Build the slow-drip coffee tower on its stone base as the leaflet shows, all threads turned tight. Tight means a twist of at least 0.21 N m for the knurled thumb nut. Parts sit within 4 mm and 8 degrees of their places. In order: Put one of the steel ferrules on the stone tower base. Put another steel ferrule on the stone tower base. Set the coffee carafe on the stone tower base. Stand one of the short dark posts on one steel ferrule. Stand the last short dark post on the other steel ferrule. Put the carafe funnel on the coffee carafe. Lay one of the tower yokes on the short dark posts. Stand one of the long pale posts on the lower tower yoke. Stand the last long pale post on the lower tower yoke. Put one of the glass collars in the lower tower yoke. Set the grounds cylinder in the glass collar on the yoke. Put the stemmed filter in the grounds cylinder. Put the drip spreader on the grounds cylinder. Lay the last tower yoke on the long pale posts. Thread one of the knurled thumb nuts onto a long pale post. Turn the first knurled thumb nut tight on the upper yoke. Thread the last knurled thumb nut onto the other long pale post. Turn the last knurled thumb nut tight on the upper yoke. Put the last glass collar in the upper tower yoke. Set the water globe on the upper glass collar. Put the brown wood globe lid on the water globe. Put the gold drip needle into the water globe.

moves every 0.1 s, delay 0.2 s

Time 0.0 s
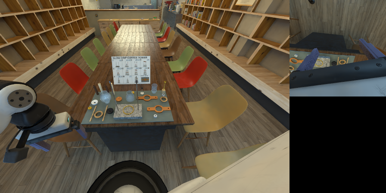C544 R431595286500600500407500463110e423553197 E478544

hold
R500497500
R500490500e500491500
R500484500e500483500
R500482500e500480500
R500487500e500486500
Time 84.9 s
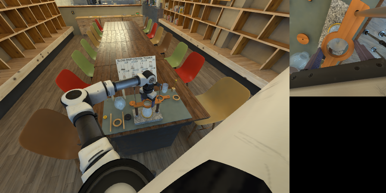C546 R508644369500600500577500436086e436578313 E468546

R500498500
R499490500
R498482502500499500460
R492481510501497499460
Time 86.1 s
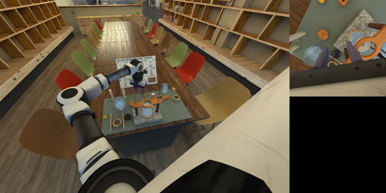C546 R491635390504600507592499461042e435574312 E468546

R459505534505484500500
R458507532505486500500
R458509531504488500500
R458512529503493500500
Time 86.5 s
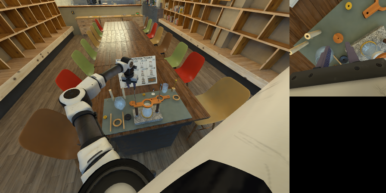C546 R475636405503599514599499483040e435576313 E468546

R460514527
R467513521
R477509515
R488505508
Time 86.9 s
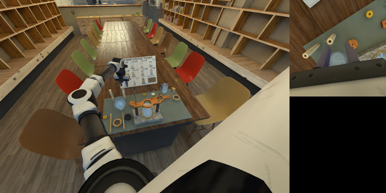C546 R458641416503598517600499492040e439579316 E468546

hold
hold
hold
R500510500
R501521500
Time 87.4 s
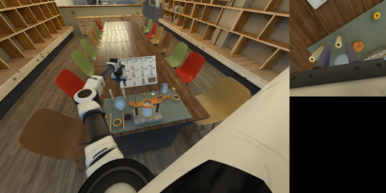C546 R454643419503598517600499491040e443581318 E468546

R501528500
R501527500
R500523500
R500519500
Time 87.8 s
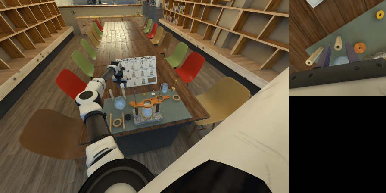C546 R454649419502598518600499491040e443585319 E468546

R500510500
hold
R500500500
R500500500500499500460
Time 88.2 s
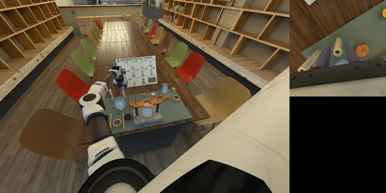C546 R454657419502598517600499491040e444588319 E468546

hold
R500500500500500500500
hold
hold
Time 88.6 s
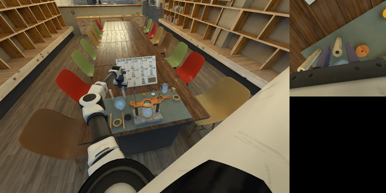C546 R454657419502598517600499492039e444588319 E468546

hold
R500498500
R500490500
R501481500
R504474498500502500500
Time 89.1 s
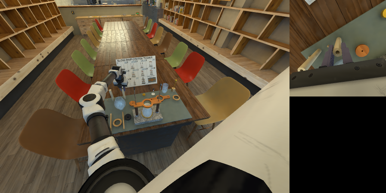C546 R454657419502598518600499492020e444588319 E468546

R508471495500504500500
R516467489500508500500
R525462484500512500500
R530460481499515500500
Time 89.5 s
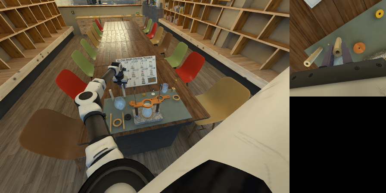C546 R455648418503598518599499489020e442584318 E468546

R532460480499516500500
R533461480499517499500e493483493
R533461479500518499500e493485493
R532463479499519500500e498485497
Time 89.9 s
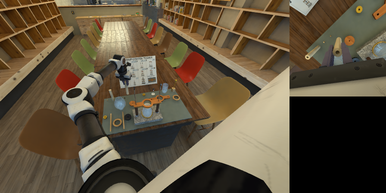C546 R466632411505598517595500470020e436575314 E468546

R532463480499519500500
R532465481499519500500
R530464481500519500500
R530465480500519500500
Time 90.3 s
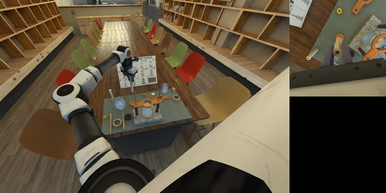C546 R480616402510598515585500447020e435568312 E468546

R530465481500519499500
R531465481499519499500
R531465480499518500500
R532464479500518500500
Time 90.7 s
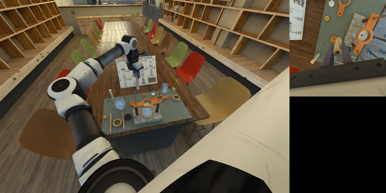C546 R492602394513598512567500426020e436562312 E468546

R532463479500518500500
R533463478500518500500
R535465478499518500500
R538467479499516500500
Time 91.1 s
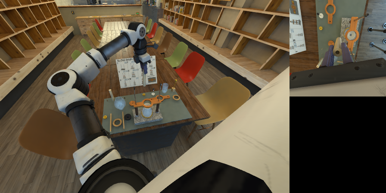C546 R505587386516598509546500411020e440555313 E468546

R538471481500514500500
R532478484500511500500
R524485488500508500500
R513492494
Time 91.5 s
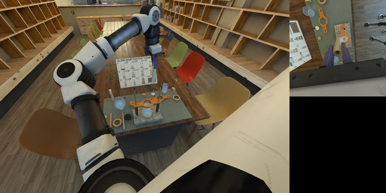C546 R519573377517598504524500403020e448548316 E468546

hold
hold
hold
hold
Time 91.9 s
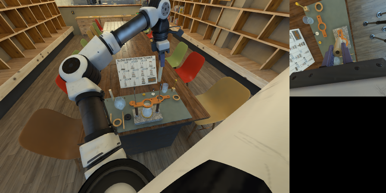C546 R526569374517598503517500401020e452546317 E468546

R504502498
R508504497
R509506497
R507506498
R503506498500500499500
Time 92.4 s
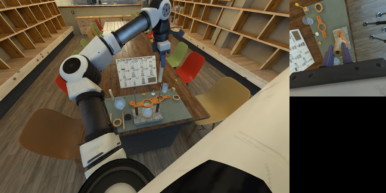C546 R527570373518598503517500402020e452546317 E468546

R501505499
R499505500
R500505500
R500506500
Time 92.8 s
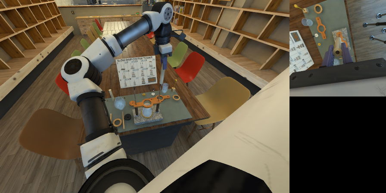C546 R529572372518598503517500402020e452548318 E468546

R500506500
hold
hold
R500500500
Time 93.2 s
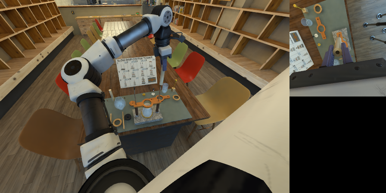C546 R529575372518598503517500402020e451549318 E468546

hold
R500502500
R500513500
R500525500
R500534500
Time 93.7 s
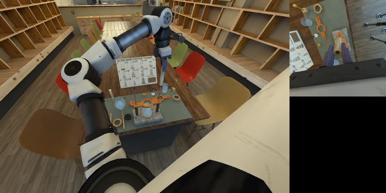C546 R529576372518598503517500402020e451549318 E468546

R500537500
R500539500
R500539500
R500539500
